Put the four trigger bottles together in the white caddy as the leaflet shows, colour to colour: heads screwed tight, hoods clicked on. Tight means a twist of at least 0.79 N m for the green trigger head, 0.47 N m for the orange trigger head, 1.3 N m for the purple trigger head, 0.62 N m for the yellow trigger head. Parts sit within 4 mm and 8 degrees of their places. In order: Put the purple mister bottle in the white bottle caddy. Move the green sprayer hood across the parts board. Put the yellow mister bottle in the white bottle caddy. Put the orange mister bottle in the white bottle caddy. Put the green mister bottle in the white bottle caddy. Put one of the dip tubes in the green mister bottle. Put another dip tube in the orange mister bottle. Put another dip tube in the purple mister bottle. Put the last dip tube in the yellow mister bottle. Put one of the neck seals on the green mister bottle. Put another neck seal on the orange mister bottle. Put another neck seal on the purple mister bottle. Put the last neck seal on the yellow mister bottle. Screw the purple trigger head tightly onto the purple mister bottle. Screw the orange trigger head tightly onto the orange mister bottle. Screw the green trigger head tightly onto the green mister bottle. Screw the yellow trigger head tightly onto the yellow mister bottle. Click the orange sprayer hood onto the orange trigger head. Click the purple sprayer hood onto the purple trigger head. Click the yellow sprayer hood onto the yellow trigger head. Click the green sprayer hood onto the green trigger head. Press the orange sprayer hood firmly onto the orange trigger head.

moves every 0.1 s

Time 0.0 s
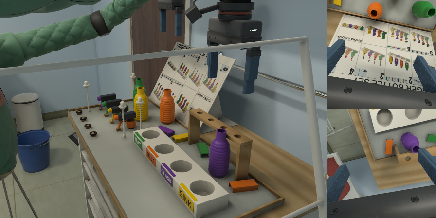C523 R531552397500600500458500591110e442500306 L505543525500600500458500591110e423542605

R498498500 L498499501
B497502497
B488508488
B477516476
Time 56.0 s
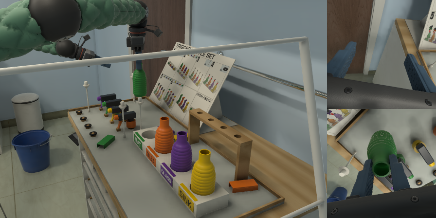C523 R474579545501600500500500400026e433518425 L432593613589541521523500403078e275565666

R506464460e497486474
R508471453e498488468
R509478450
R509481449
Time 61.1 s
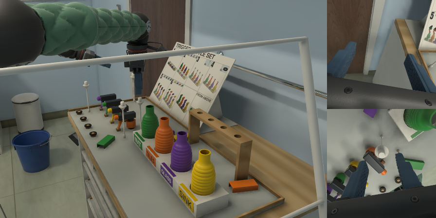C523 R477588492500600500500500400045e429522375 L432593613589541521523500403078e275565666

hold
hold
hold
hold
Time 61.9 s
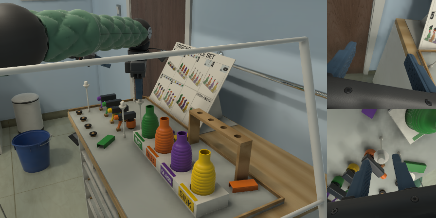C523 R477594492499600500500500400035e430525375 L432593613589541521523500403078e275565666

R499509499
hold
hold
hold
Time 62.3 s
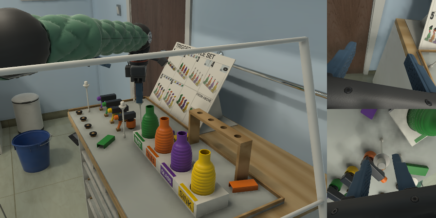C523 R477596492499600500500500400035e431526375 L432593613589541521523500403078e274565666

hold
R499499498500500500466
hold
hold
hold
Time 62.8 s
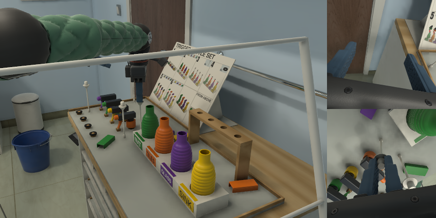C523 R477596492499600500500500400011e431526375 L432593613589541521523500403078e274565666

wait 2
R499496499
R499485499
R499471499e498488506
R500457499e496482506
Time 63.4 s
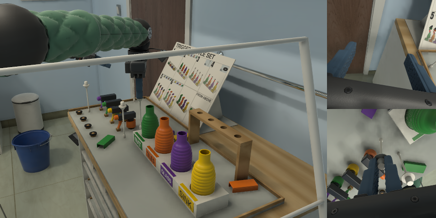C523 R477591492499600500500500400011e430523375 L432593613589541521523500403078e274565666

R500446498e495480506
R502443493e494481505
R504443487e492481500
R509448477e492485494
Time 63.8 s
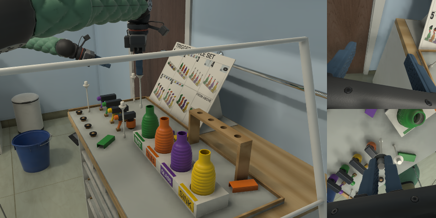C523 R478569490499600500500500400011e426513374 L432593613589541521523500403078e275565666

R513454467e491488488
R517468457
R518478454
R513497465
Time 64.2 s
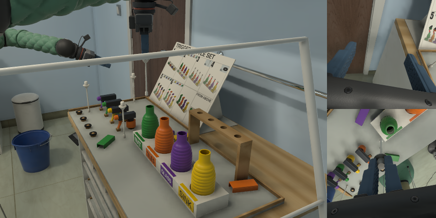C523 R485554474499600500500500400011e421510365 L432593613589541521523500403078e275565666

R507511480
R502512492
hold
hold
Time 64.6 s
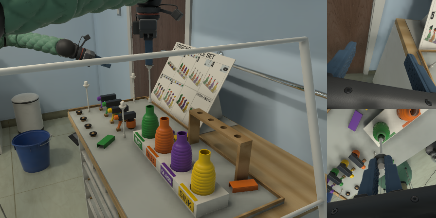C523 R487558469499600500500500400011e421512361 L432593614589541521523500403078e274565666

hold
hold
hold
R500510498
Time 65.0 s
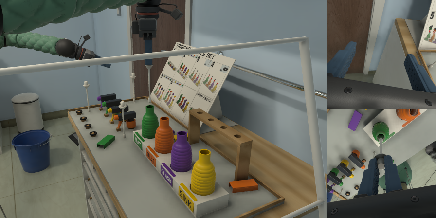C523 R487558469499600500500500400011e421512361 L432593613589541521523500403078e274565666

R500522499
R500534498
R499542499e509518503
R499545499e509519503
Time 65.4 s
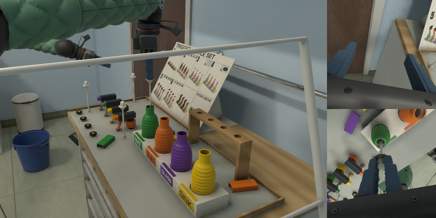C523 R487571469499600499500499400011e422518360 L432593613589541521523500403078e274565666

R498543499e509520503
R498539499
R499529499
R498521499
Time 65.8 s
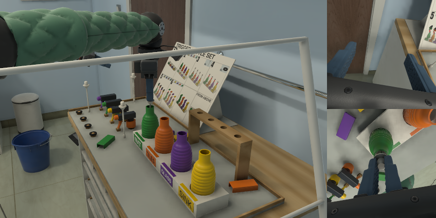C523 R487588469499600500500500400011e425525359 L432593613589541521523500403078e274565666

R499511499500500500500
R499504499
hold
R499499499
hold
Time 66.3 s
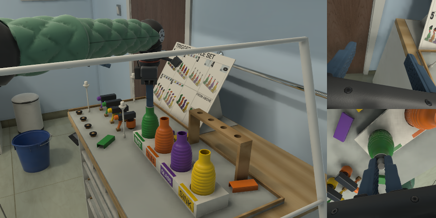C523 R487591469499600499500499400011e425526359 L432593613589541521523500403078e274565666

R499499499500500500523
hold
hold
hold
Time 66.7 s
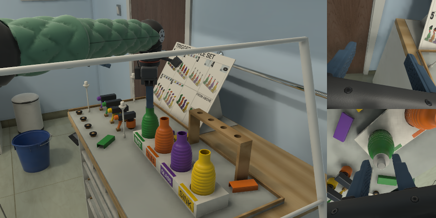C523 R487591469499600499500499400034e425526359 L432593613589541521523500403078e274565666

R499496499
R496487500
R491477503
R475477511
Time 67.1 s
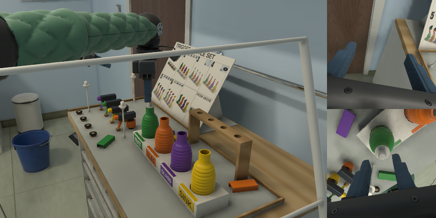C523 R485585470499600499500499400034e424524359 L432593613589541521523500403078e274565666

R459483520e499488509
R450491525e500489511
R452498524501500500500e502493512
R466509517
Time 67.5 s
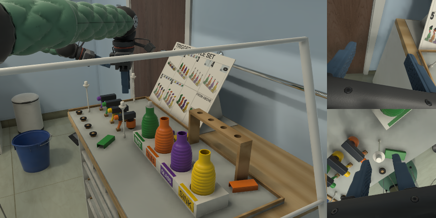C523 R466583481500600500500500400034e423519361 L432593614589540521523500403078e274565666

R482517508
R493514501
R497504499
hold
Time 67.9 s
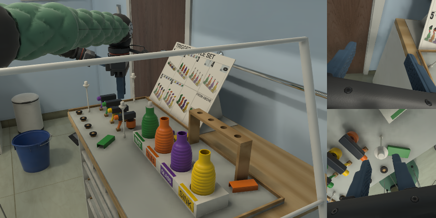C523 R463588482499600500500500400034e424520362 L432593613589541521523500403078e275565666

hold
hold
hold
R501508499500500499500
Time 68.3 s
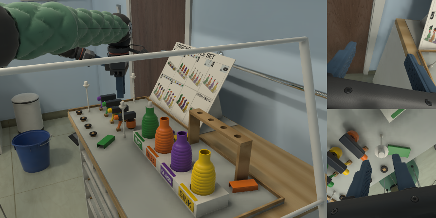C523 R463588482500600500500500400034e424520362 L432593613589541521523500403078e274565666

R501516499
R500519498
R500516498
R499510499
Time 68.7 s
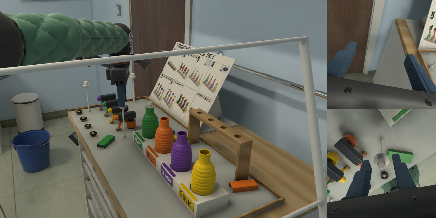C523 R463596482500600500500500400034e425524362 L432593613589541521523500403078e275565666

R499503499
hold
hold
R499498499500500500466
hold
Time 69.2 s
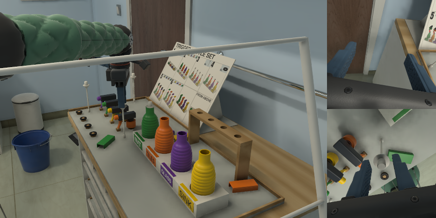C523 R463596482500600500500500400031e426524362 L432593613589541521523500403078e274565666

hold
hold
hold
hold
R499492499
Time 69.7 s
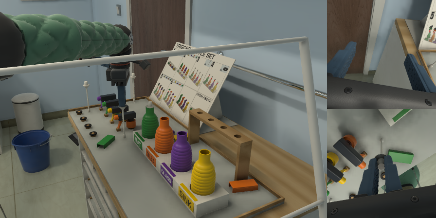C523 R463596482500600500500500400011e426524362 L432593613589541521523500403078e275565666

R499481499
R500467498
R502455495e495482503
R506450491
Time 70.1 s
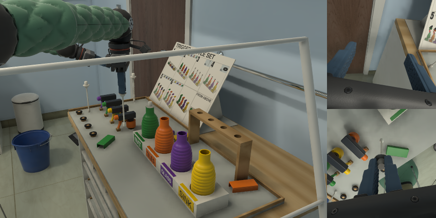C523 R464581481500600500500500400011e424519361 L432593613589541521523500403078e274565666

R512449485
R519456478
R525462473
R529470468
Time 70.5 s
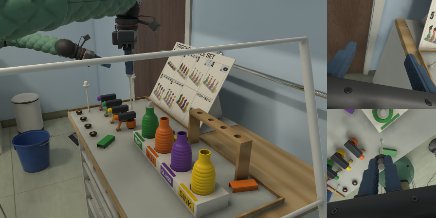C523 R473564472500600500500500400011e420514357 L432593613589541521523500403078e275565666

R532475465e495498492
R534480463e496499494
R535482462
R535484461
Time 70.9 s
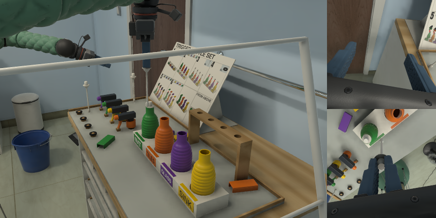C523 R487556456500600500500500400011e417513352 L432593613589541521523500403078e274565666

R535486461
R529496469
R517508481
R507512491
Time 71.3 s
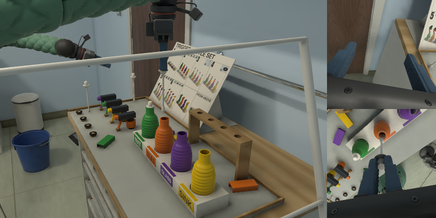C523 R498557445500600500500500400011e416516349 L432593613589541521523500403078e274565666

hold
hold
R498498499
hold
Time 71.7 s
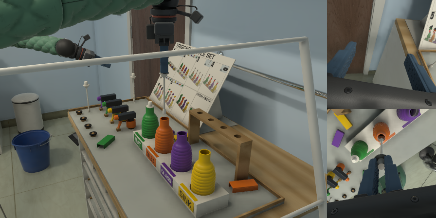C523 R498557445500600500500500400011e416516349 L432593613589541521523500403078e274565666

hold
R500509499
R500521499
R500534498e507514502
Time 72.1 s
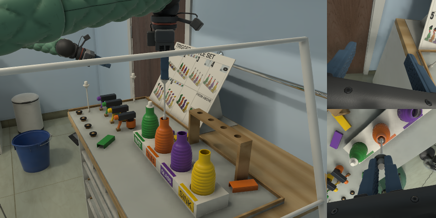C523 R498564445500600500500500400011e417518348 L432593613589541521523500403078e274565666

R499542498500500500500e508516502
R499545498
R498546499
R499539499
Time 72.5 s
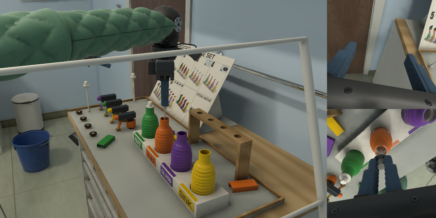C523 R498583445500600499500499400011e418525346 L432593613589541521523500403078e274565666

R499530499
R499520499
R499512498
R499505498
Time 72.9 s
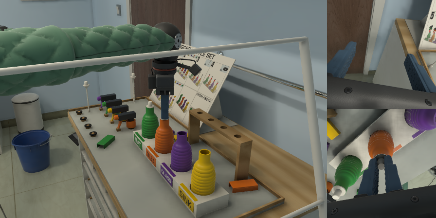C523 R498591445500600500500500400011e419530346 L432593613589541521523500403078e274565666

hold
R499499499
hold
R499499499500500500523
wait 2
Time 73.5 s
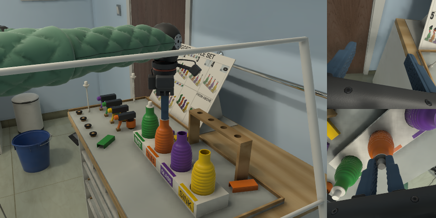C523 R498591445500600500500500400026e419530346 L432593613589541521523500403078e274565666

hold
R498497500
R496487502
R492478507
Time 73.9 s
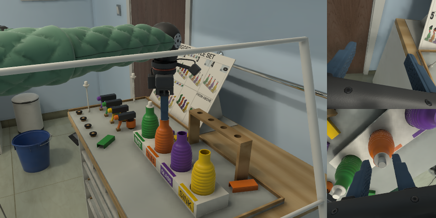C523 R498590445500600500500500400034e419530346 L432593613589541521523500403078e274565666

R481479520e504488514
R469488534e507490519
R462493542e509490524
R462496542
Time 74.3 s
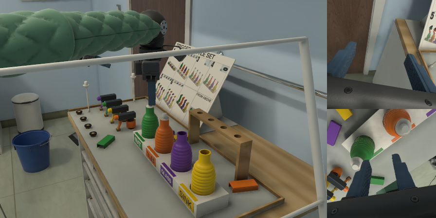C523 R487584459500600499500499400034e420524351 L432593614589541521523500403078e274565666

R463497541
R462498542
R462497542
R460497543e510491533
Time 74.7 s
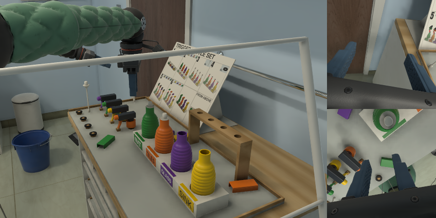C523 R472583477500600499500499400034e424521360 L432593613589541521523500403078e274565666

R462497542
R462497542
R462498542
R462498541
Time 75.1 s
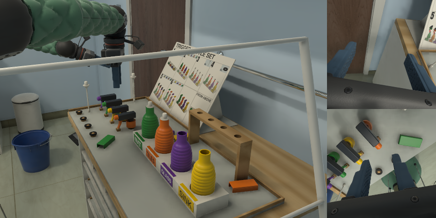C523 R457583495500600499500499400034e427517373 L432593614589541521523500403078e275565666

R461498543
R462498541e507493543
R462498542e505492545
R463497542
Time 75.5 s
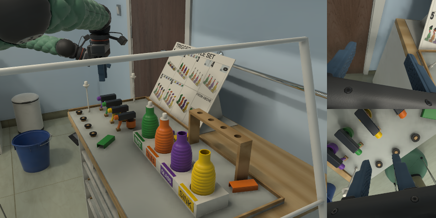C523 R441582514500600499500499400034e429512389 L432593613589541521523500403078e275565666

R462497542
R462498542
R462501541
R464504540
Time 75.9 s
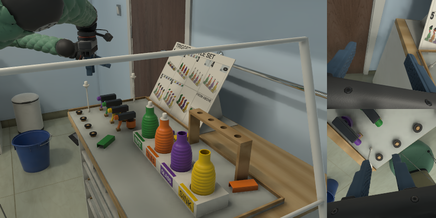C523 R426583533500600499500499400034e430510408 L432593613589541521523500403078e275565666

R475511527
R485516514
R494512504
hold
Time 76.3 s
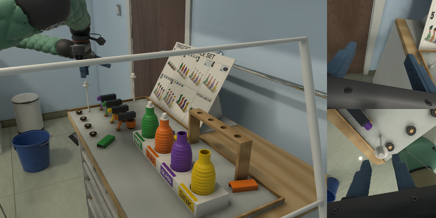C523 R419588541500600499500499400034e430511417 L432593613589541521523500403078e275565666

hold
hold
hold
R499499499
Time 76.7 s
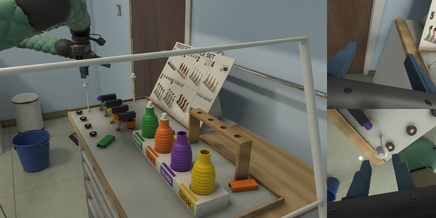C523 R419588541500600500500500400034e430511417 L432593613589541521523500403078e275565666

R499504498
R500512498
R500517499
R500517499
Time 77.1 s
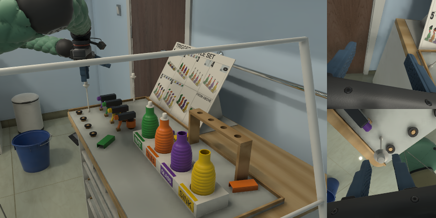C523 R419593541500600500500500400034e431513418 L432593613589541521523500403078e275565666

R499513499
hold
hold
hold
